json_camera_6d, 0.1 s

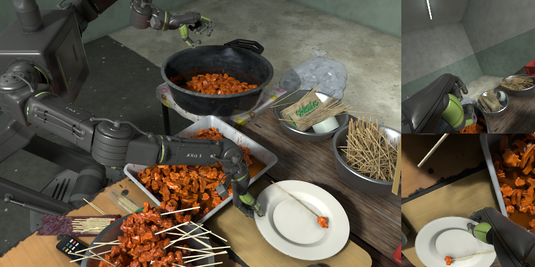R 185 222 1020, 84 53 10, -43 55 71, 0, tips 17 69 115, 21 77 126, 4 79 126, -13 81 123, -28 89 109. L 16 -307 1185, 62 63 47, -75 65 11, 13, tips 17 -27 106, 18 -67 108, 6 -43 74, -10 -40 66, -22 -40 59. Camera 906, -2 -74 -67
{"right": {"position": [0.185, 0.222, 1.020], "rotation": [-0.319, 0.644, -0.695, -0.434, 0.553, 0.712], "gripper": 0.000, "thumb": [0.017, 0.069, 0.115], "index": [0.021, 0.077, 0.126], "middle": [0.004, 0.079, 0.126], "ring": [-0.013, 0.081, 0.123], "little": [-0.028, 0.089, 0.109]}, "left": {"position": [0.016, -0.307, 1.185], "rotation": [0.240, 0.420, -0.875, -0.749, 0.654, 0.109], "gripper": 0.013, "thumb": [0.017, -0.027, 0.106], "index": [0.018, -0.067, 0.108], "middle": [0.006, -0.043, 0.074], "ring": [-0.010, -0.040, 0.066], "little": [-0.022, -0.040, 0.059]}}

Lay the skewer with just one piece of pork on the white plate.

{"right": {"position": [0.185, 0.221, 1.019], "rotation": [-0.320, 0.639, -0.699, -0.436, 0.556, 0.708], "gripper": 0.009, "thumb": [0.022, 0.060, 0.119], "index": [0.021, 0.090, 0.126], "middle": [0.004, 0.090, 0.126], "ring": [-0.012, 0.094, 0.123], "little": [-0.026, 0.096, 0.106]}, "left": {"position": [0.016, -0.307, 1.185], "rotation": [0.240, 0.421, -0.875, -0.748, 0.654, 0.109], "gripper": 0.014, "thumb": [0.017, -0.027, 0.106], "index": [0.018, -0.068, 0.108], "middle": [0.006, -0.043, 0.074], "ring": [-0.010, -0.040, 0.065], "little": [-0.021, -0.040, 0.059]}}
